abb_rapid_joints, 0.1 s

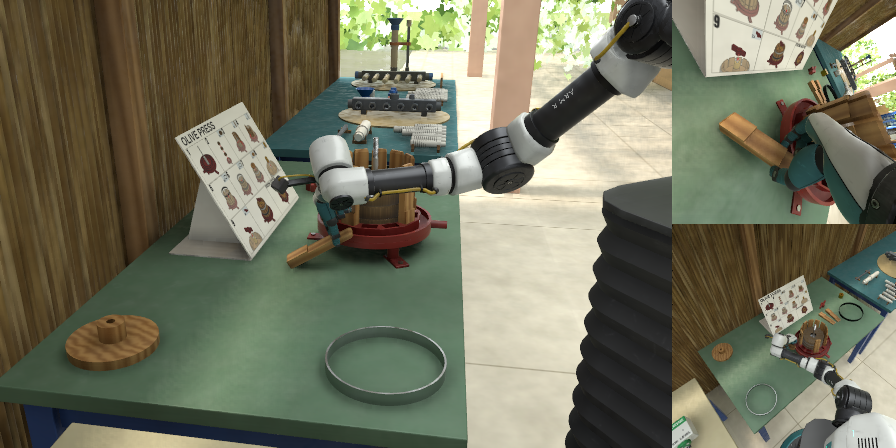R joints 14 40 71 2 -98 83, 334 -627 67, -22 5 -98, -21 -98 0, 18, tips 16 23 125, 15 69 126, 6 43 68, -10 41 60, -21 40 55. Torso joints 368. Base. Camera 845 468 560, -40 -84 -36, -90 43 0
MoveAbsJ [14.3,40.4,70.6,1.6,-98.3,83.4], vmax, fine, tool0;
g_MoveTo 17.7;
Set_thumb [15.8,23.3,124.9];
Set_index [15.1,68.7,125.8];
Set_middle [6.1,43.2,67.9];
Set_ring [-10.2,40.8,60.5];
Set_little [-21.3,40.2,54.9];
Set_torso [368.1];
Set_base [0.0,0.0,0.0];

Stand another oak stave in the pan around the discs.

MoveAbsJ [14.0,42.3,70.7,1.4,-93.6,71.9], vmax, fine, tool0;
g_MoveTo 2.6;
Set_thumb [15.1,30.5,123.6];
Set_index [15.4,62.5,124.7];
Set_ring [-10.5,41.1,60.5];
Set_little [-20.6,40.1,55.1];
